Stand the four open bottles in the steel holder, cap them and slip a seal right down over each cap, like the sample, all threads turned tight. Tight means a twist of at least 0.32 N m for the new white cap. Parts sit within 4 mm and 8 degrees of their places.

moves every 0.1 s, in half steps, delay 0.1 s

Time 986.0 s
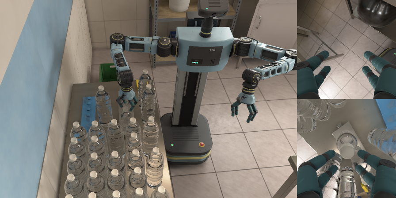C546 R478784510500600501407500536044t519470631i519530631m481528631r481472631e462729584 L632769479494591459433527569071t519543631i519456631m481456631r481544631e701722540

R479498500500356500500r500499500
R481498494500356500500r500499500
R482500490498356499500
R485500487500356500500
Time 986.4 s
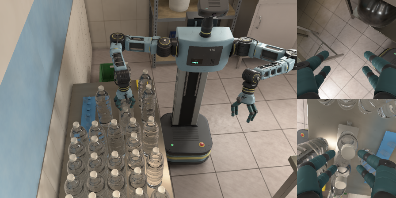C546 R474784510500600501409500459044t519470631i519530631m481530631r481471631e462729585 L632769479494591459433527569071t519543631i519456631m481456631r481544631e701722540

R488500484498356499500
R491498482500356500500
R496498480500356500500
R500498479500356500500
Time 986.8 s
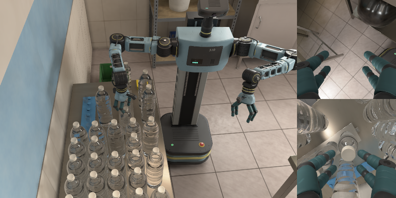C546 R472784507500600501466501406044t519470631i519530631m481530631r481470631e462729583 L632769479494591459433527569071t519543631i519456631m481456631r481544631e701722540

R507500479498356499500
R510498480498356499500
R514498483498356499500
R517498486500358500500
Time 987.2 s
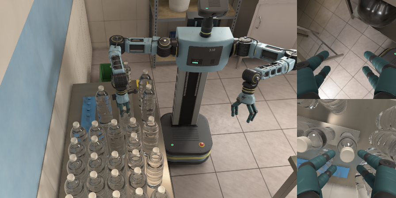C546 R472784503500600500544500410044t519470631i519530631m481530631r481470631e462730579 L632769479494591459433527569071t519543631i519456631m481456631r481544631e701722540

R516498490500376500500
R514500494500398500500
R511500497500436500500
R506500500500466500500
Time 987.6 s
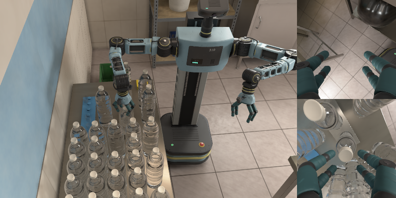C546 R474784501500600501592500462044t519470631i519530631m481530631r481470631e462730576 L632769479494591459433527569071t519543631i519456631m481456631r481544631e701722540

R504498501
hold
hold
hold
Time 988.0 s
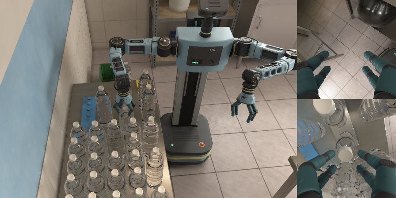C546 R475784501500600501597500476044t519470631i519530631m481530631r481470631e462730576 L632769479494591459433527569071t519543631i519456631m481456631r481544631e701722540

R498498499t500512500i500488500m500488500r500512500
R497498497
Rt500512500i500488500m500488500r500512500
Rt500502499i500497499m500497499r500503499
Rt500512495i500481492m500482493r500518492
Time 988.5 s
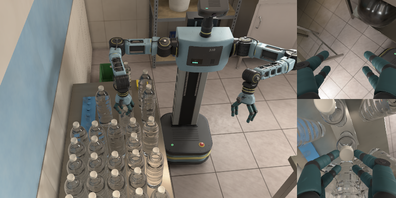C546 R474784500500600501597500476026t519480632i519522632m481519631r481481631e462730576 L632769479494591459433527569071t519543631i519456631m481456631r481544631e701722540

R502498501t500523488i500464480m500468481r500532481
Rt500529484i500458472m500462474r500538474
R501496503i500459473m500474481r500526481
R501500503t500530484i500456471m500473481r500527481
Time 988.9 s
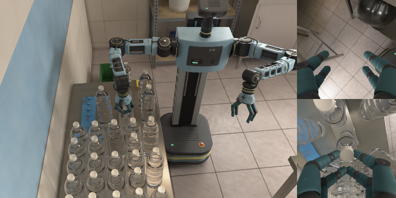C546 R474784500500600501597500476022t519482630i519520630m481505625r481495625e462731575 L631769479494591459433527569071t519543631i519456631m481456631r481544631e701722540

R501504504500502500500
R499508504499514502500
R497512503499532502500
R492512504499560502500
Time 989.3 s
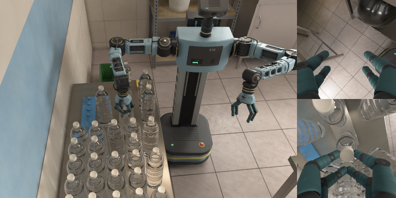C546 R474785500500600500596500472022t519482629i519520630m481505626r481496625e462730576 L632769479494591459433527569071t519543631i519456631m481456631r481544631e701721540

R487512507500586500500
R484512512500608500500
R483512515499624502500
R483516520499632502500
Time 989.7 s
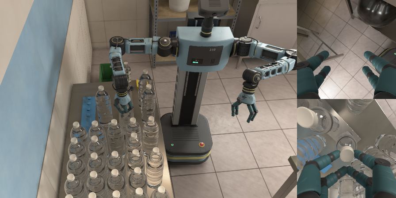C546 R473785502500600501573500432022t519482629i519520630m481505626r481496625e462730577 L632769479494591459433527569071t519543631i519456631m481456631r481544631e701722540

R486518523499634502500
R487522527499636502500
R489524528499636502500
R492526527499636502500
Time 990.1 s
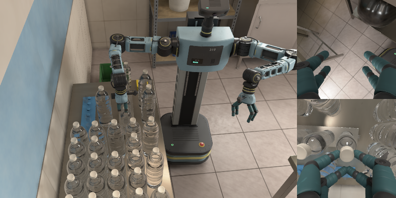C546 R471785505500600500508500400021t519482629i519520630m481505626r481496625e462729580 L632769479494591459433527569071t519543631i519456631m481456631r481544631e701722540

R496528526502636501500e500496525
R499528523502636501500e501500517
R502528521504636501500e501502511
R505528518504636501500e501498511
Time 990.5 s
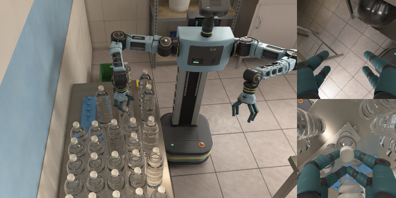C546 R472785508501600498438499422021t519482629i519520630m481505626r481496625e462727585 L633769479494591459432527569071t519543631i519456631m481456631r481544631e701722540

R508526515504638499500e501500504
R511526512504638499500
R512526508504638499500
R511526504506636500500
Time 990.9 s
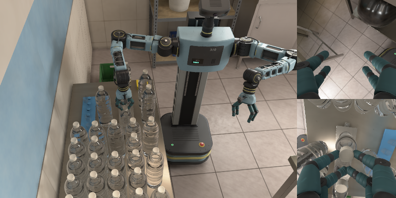C546 R474785510500600497401500486021t519481629i519519630m481505626r481496625e462727587 L633769479494591459432527569071t519543631i519456631m481456631r481544631e701722540

R512526502507634498500
R509526499507620498500
R505526497505600497500
R501526498505566497500
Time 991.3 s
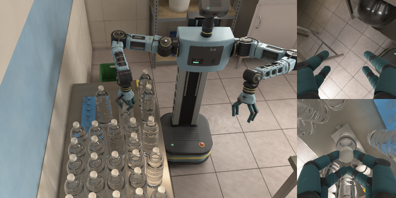C546 R477785510499600498415501553021t518481629i519519629m481505626r481496625e462727586 L633769479494591459432527569071t519543631i519456631m481456631r481544631e701722540

hold
hold
R494526506
hold
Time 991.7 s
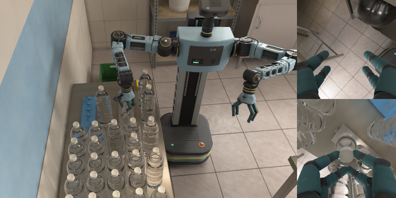C546 R478785509499600497427501569021t517481629i519519629m481505626r481496625e462727585 L633769479494591459432527569071t519543631i519456631m481456631r481544631e701722540

hold
R502508501t501516494i500476489m500485491r500514491
R508492496505502497500t499500500i500501500m500499500r500499500
R508490494t500498500i500502500m500502500r500498500
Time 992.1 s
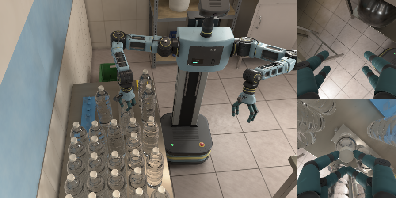C546 R478785509499600498427501569022t518481629i519519630m481506626r481495625e462727585 L632769479494591459433527569071t519543631i519456631m481456631r481544631e701722540

Rt500496500i500504500m500504500r500496500
Rt501491500i500508500m500515502r500486502
R505492506t501489501i500510501m500518504r500482504
R505482504i500506501m500517504r500482504
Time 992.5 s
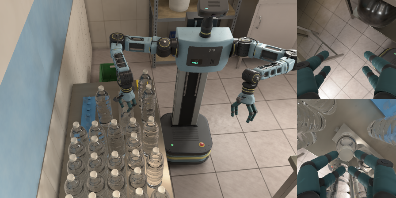C546 R478784508500600500428500569035t518474630i519525630m481513627r481487627e462727583 L631769479494591459433527569071t519543631i519456631m481456631r481544631e701722540

R498470499500498500500t501498501i500503501m500512503r500487503
R479464481496488505500m500507502r500492502
R452466460493474510500m500505501
R421482431486456517500
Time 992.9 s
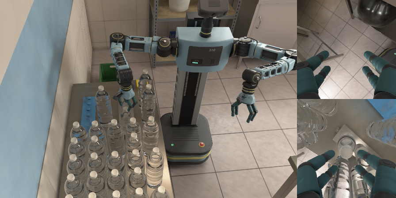C546 R477780507499600499426500567044t519470631i519530631m481528631r481472630e462727583 L632769479494591459433527569071t519543631i519456631m481456631r481544631e701722540

R393500412485444521500
R368516414484434524500r500499500
R348524431485428527500
R336528469490428526500
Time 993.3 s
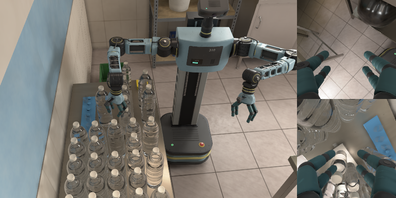C546 R460780493491599490409496541044t519470631i519530631m481530631r481471631e462730576 L632769479494591459433527569071t519543631i519456631m481456631r481544631e701722540

R330528507492428525500
R330526541495434522500
R333526565498438518500
R342532582502440513500
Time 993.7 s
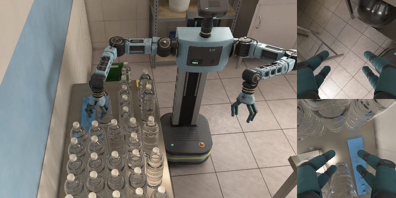C546 R433785493486597481401486504044t519470631i519530631m481530631r481470631e462730576 L632769479494591459433527569071t519543631i519456631m481456631r481544631e701722540

R357542596503440509500
R382560603507440504500
R408578607509440499500
R444596606513442493500
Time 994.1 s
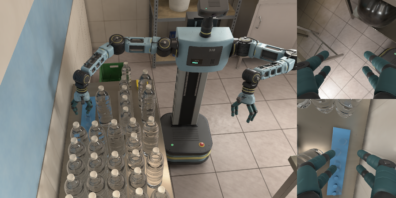C546 R411792507489597479406483471044t519470631i519530631m481530631r481470631e462729580 L632769479494591459433527569071t519543631i519456631m481456631r481544631e701722540

R475608599514444490500
R506610588513450485500
R523604574513458485500
R528582557511468487500
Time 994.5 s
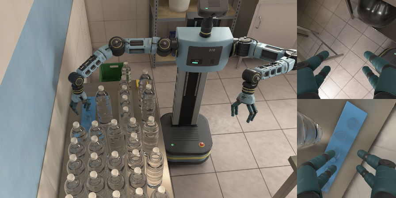C546 R407810523502599485418492443044t519470631i519530631m481530631r481470631e462731578 L632769479494591459433527569071t519543631i519456631m481456631r481544631e701722540

R525558539507478490500
R518532522504488493500
hold
hold
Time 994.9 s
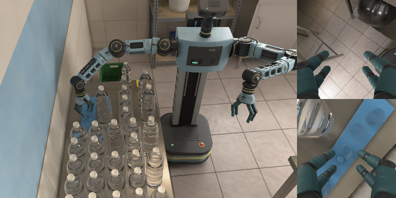C546 R410820529509599489426499433044t519470631i519530631m481530631r481470631e462734577 L632769479494591459433527569071t519543631i519456631m481456631r481544631e701722540

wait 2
R503506499t500504500i500495500m500495500r500505500
R505516497
R506532494t500504500m500495500
R508542494t500500501i500499500m500499500r500501500
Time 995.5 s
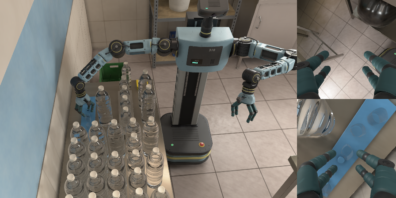C546 R410821529509599490426500433038t519473631i519527631m481527631r481473631e462734576 L632769479494591459433527569071t519543631i519456631m481456631r481544631e701722540

R506546495t500504500i500494499m500494499r500506499
R505542497500500500500t500503500i500498500m500498500r500502500
R503536499t500505499i500493499m500493499r500507499
R501528503t500501500i500501500m500501500r500499500
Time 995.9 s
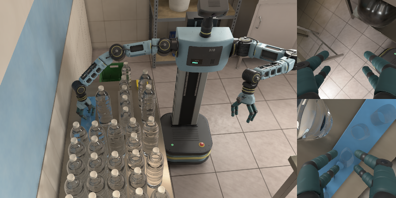C546 R411828527510599490426500433031t519476631i519523631m481523631r481477631e462738572 L632769479494591459433527569071t519543631i519456631m481456631r481544631e701722540

hold
hold
hold
hold
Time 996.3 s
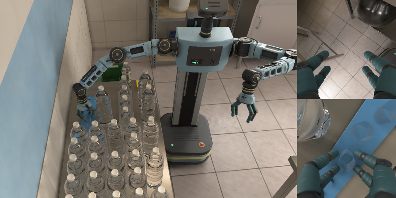C546 R411832528510599490426500433030t519477631i519523631m481523631r481477630e463741570 L632769479494591459433527569071t519543631i519456631m481456631r481544631e701722540

Rt500505500i500496500m500496500r500504500
hold
Rt500505500
Rt500505500i500496500m500496500r500504500
Rt500505500i500496500m500496500
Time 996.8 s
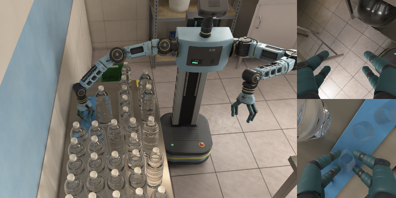C546 R411832528509599490426500433022t519482631i519520631m481520631r481480630e463741570 L632769479494591459433527569071t519543631i519456631m481456631r481544631e701722540

Rt500505500m500496500r500503500
Rt499500500i500496500m500501500r500503500
Rt500499500i500501501r500503501
Rr500504501
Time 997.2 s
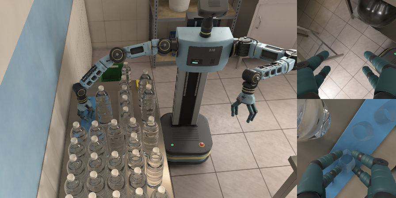C546 R411832528509599490426500433016t518485631i519517631m481518631r481483631e463741570 L632769479494591459433527569071t519543631i519456631m481456631r481544631e701722540

Rt500506498i500495498m500493498r500504498
Rt500510496i500487495m500486495r500511495
hold
hold
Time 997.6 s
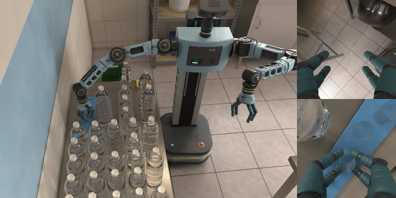C546 R411832528509599490426500433011t519488630i519515630m481516630r481486630e463741570 L632769479494591459433527569071t519543631i519456631m481456631r481544631e701722540

R504484501m500490497
R504466501t499506498
R502434501
R502406501
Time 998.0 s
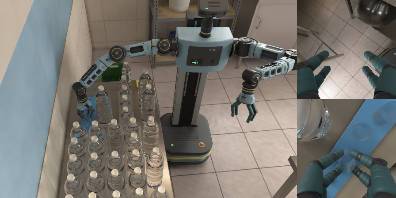C546 R411829527509599490426500433011t519488630i519515630m481516630r481486630e463740571 L631769479494591459433527569071t519543631i519456631m481456631r481544631e701722540

R502372492496500505500
R502350486495500509500t500507497i500488495m500488495r500510496
R503334478493500515500t500508497i500487495m500486494r500512495
R501326475493498517500t499510496i500485494m500484493r500513494
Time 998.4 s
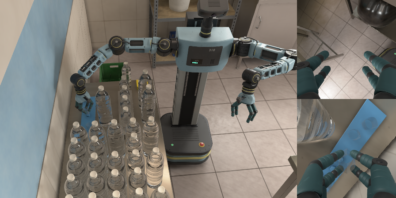C546 R411809526506599488426497433010t519488630i519515630m481515630r481486630e462730580 L632769479494591459433527569071t519543631i519456631m481456631r481544631e701722540

R503322471493498517500m500485494
R507322471493500517500
R518324470491500516500r500512495
R534330467490500518500e506480521
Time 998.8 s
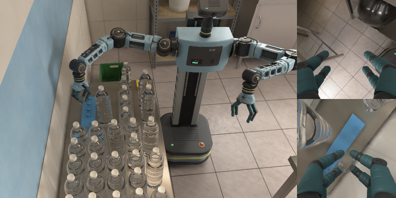C546 R412781521497599484427487433010t519488630i519514630m481514630r481487629e463723588 L632769479494591459433527569071t519543631i519456631m481456631r481544631e701722540

R564344463492500520500e507480523
R595364458492498520500e507484523
R627402456494498519500
R652442457495498515500
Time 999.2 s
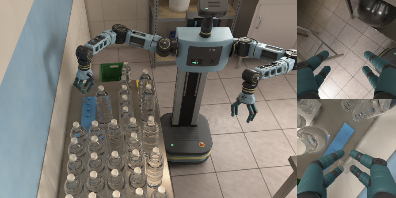C546 R421757515486597480429475433009t519488630i519514630m481514630r481487629e464719592 L632769479494591459433527569071t519543631i519456631m481456631r481544631e701722540

R668482460498498512500
R671512468502498507500
R667542475508496496500
R655562486517496486500
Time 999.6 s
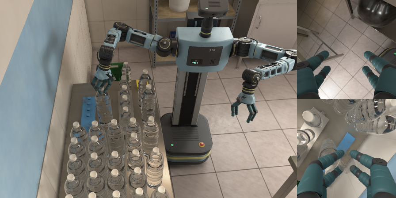C546 R447753508478595479432469433009t519488630i519514630m481514630r481487629e465717595 L632769479494591459433527569071t519543631i519456631m481456631r481544631e701722540

R628582498525496474500
R602592509531496468500
R567586515529496467500
R541566517524496472500
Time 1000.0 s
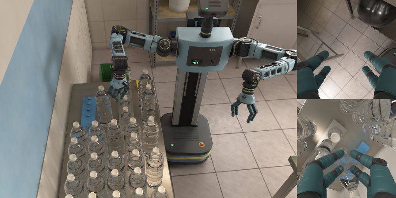C546 R467766508490599491431487429009t519488630i519514630m481514630r481487629e463719589 L632769479494591459433527569071t519543631i519456631m481456631r481544631e701722540

R519538512516498482500
hold
hold
Ri501486494m501485494r501511496
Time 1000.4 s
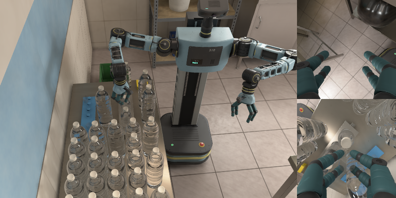C546 R471773510500600500431500428009t519488630i519514630m481514630r481487629e463721586 L632769479494591459433527569071t519543631i519456631m481456631r481544631e701722540

hold
hold
R512504495i501486494m501486494r501513495
R521510486498500499500
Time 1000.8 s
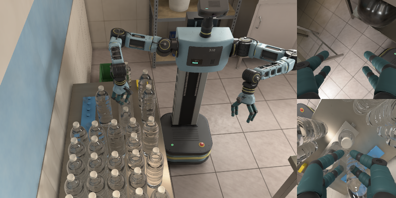C546 R471773509500600501431500428009t519488630i519514630m481514630r481486630e463721585 L632769479494591459433527569071t519543631i519456631m481456631r481544631e701722540

R529516480
R530520478i501486494m501486494r501512495
R522522484
R513520492i501486494m501486494r501512495
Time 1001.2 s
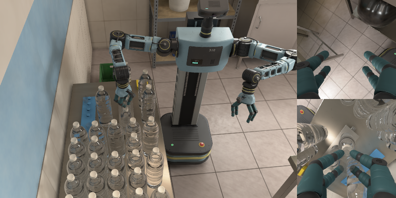C546 R475775506500600500431500428009t519488630i519514630m481514630r481487630e462723582 L632769479494591459433527569071t519543631i519456631m481456631r481544631e701722540

R507518498i501486494m501485494r501512495
R503514503i501486494m501485494r501512495
R501510503i501486494m501485494r501512495
R501504503i501486494m501485494r501512495
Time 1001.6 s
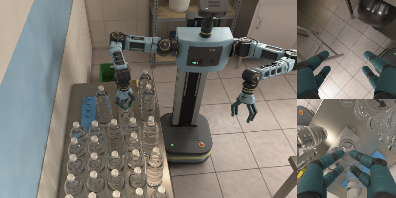C546 R476779505500600500431500428009t519488630i519514630m481514630r481487630e462724581 L632769479494591459433527569071t519543631i519456631m481456631r481544631e701722540

Ri501486494m501485494r501512495
Ri501486494m501485494r501512495
Ri501486494m501485494r502512495
Ri502486494m502485494r502512495
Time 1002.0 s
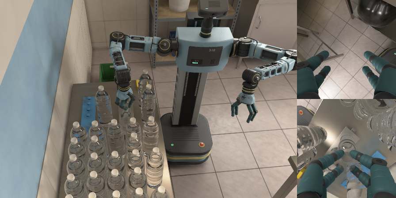C546 R476779505500600500431500428009t519488630i519514630m481514630r481487630e462724581 L632769479494591459433527569071t519543631i519456631m481456631r481544631e701722540

Ri502486494m502485494r502512495
Ri502486494m502485494r502512495
Ri502486494m502485493r502512495
R501498504i502486494m502485493r502512495
Ri502486494m502485493r502512495
Ri502486494m502485494r502512495
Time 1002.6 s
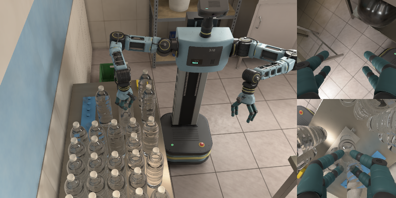C546 R476779505500600500431500428009t519488630i519514630m481514630r481487630e462724581 L632769479494591459433527569071t519543631i519456631m481456631r481544631e701722540

Ri502486494m502485494r502512495
Ri502486494m502485494r502512495
Ri502486494m502485493r502512495
R501504503i502486494m502485493r502512495
